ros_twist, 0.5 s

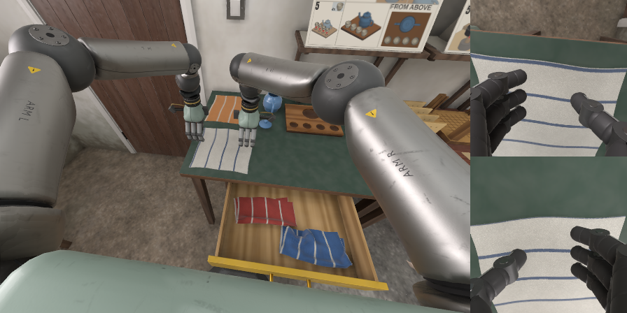R 640 25 861, -3 -1 -100, -100 -1 3, 48, tips 0 -34 145, 23 32 146, 0 32 147, -23 32 147. L 644 235 864, -3 0 -100, 100 0 -3, 48, tips 0 33 145, 23 -32 147, 0 -32 147, -23 -32 147. Base. Camera 132 12 1374, 62 8 -78, 13 -99 0

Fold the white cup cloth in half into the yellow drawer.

right_twist: {linear: {x: 0.001, y: -0.004, z: -0.031}, angular: {x: 0.00, y: 0.00, z: 0.00}}
right_gripper: {position: 0.058}
right_thumb: {thumb_x: 0.000, thumb_y: -0.009, thumb_z: 0.000}
right_index: {index_x: 0.000, index_y: 0.010, index_z: 0.000}
right_middle: {middle_x: 0.000, middle_y: 0.010, middle_z: 0.000}
right_ring: {ring_x: 0.000, ring_y: 0.010, ring_z: 0.000}
left_twist: {linear: {x: -0.004, y: 0.001, z: -0.033}, angular: {x: 0.00, y: 0.00, z: 0.00}}
left_gripper: {position: 0.057}
left_thumb: {thumb_x: 0.000, thumb_y: 0.010, thumb_z: 0.000}
left_index: {index_x: 0.000, index_y: -0.010, index_z: 0.000}
left_middle: {middle_x: 0.000, middle_y: -0.009, middle_z: 0.000}
left_ring: {ring_x: 0.000, ring_y: -0.010, ring_z: 0.000}
cmd_vel: {linear: {x: 0.000, y: 0.000}, angular: {z: 0.000}}
